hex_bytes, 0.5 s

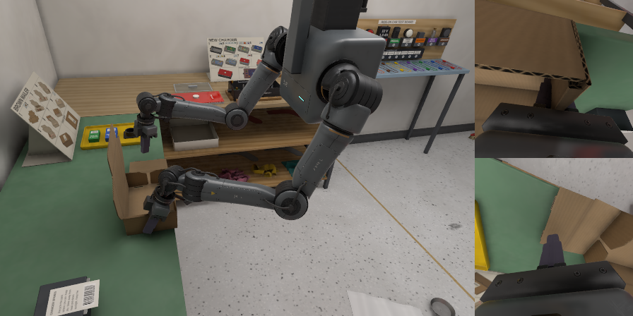R -351 728 1102, -12 99 -8, 72 4 -69, 0. L -257 789 729, -43 89 -15, 26 -4 -96, 15. Base. Camera 1632, 3 56 83, 100 -5 0

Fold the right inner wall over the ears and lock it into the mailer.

8A36DF8A28B5692C14FEE800800800800800800E2B800800800
